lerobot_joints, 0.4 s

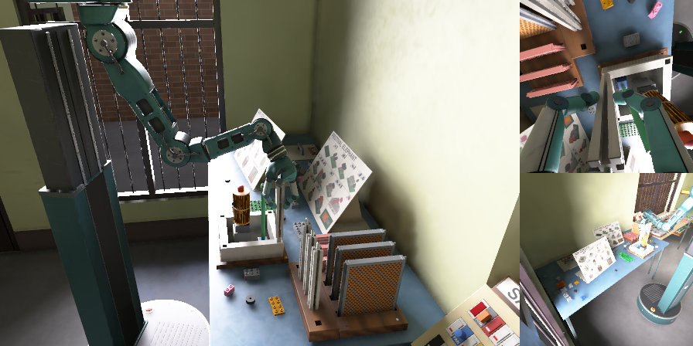R joints -8 18 93 -24 -78 -145, 534 23 978, 0 -1 -100, -88 48 0, 22, tips 0 -21 151, 16 9 151, -16 9 151. Torso joints 828. Base. Camera 593 -943 1565, -11 89 -44, 99 12 -1
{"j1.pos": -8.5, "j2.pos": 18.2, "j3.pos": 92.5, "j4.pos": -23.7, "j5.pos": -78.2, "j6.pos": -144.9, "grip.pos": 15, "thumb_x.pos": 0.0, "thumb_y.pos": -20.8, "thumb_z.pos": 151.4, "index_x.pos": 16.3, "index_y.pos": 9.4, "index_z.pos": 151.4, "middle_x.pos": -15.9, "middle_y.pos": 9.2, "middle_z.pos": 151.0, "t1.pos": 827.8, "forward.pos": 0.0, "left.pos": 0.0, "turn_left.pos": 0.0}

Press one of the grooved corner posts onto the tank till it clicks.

{"j1.pos": -8.5, "j2.pos": 17.8, "j3.pos": 91.0, "j4.pos": -23.9, "j5.pos": -76.4, "j6.pos": -144.0, "grip.pos": 5, "thumb_x.pos": 0.0, "thumb_y.pos": 2.4, "thumb_z.pos": 138.2, "index_x.pos": -8.8, "index_y.pos": -9.6, "index_z.pos": 131.4, "middle_x.pos": 8.2, "middle_y.pos": -8.8, "middle_z.pos": 133.0, "t1.pos": 827.8, "forward.pos": 0.2, "left.pos": 0.0, "turn_left.pos": 0.0}
